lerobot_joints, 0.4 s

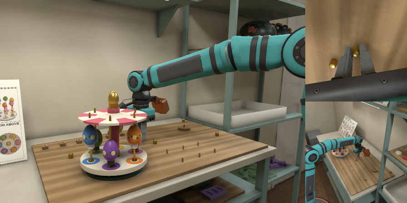R joints -39 10 94 0 75 91, 604 435 36, 0 0 -100, 79 61 0, 15. Base. Camera -261 583 318, 96 -22 -16, -22 -98 1
{"j1.pos": -38.7, "j2.pos": 10.2, "j3.pos": 94.3, "j4.pos": 0.1, "j5.pos": 75.3, "j6.pos": 90.8, "grip.pos": 14, "forward.pos": 0.0, "left.pos": 0.0, "turn_left.pos": 0.0}

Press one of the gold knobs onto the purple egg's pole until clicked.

{"j1.pos": -40.5, "j2.pos": 7.9, "j3.pos": 85.7, "j4.pos": -0.1, "j5.pos": 86.2, "j6.pos": 92.1, "grip.pos": 0, "forward.pos": 0.0, "left.pos": 0.0, "turn_left.pos": 0.0}
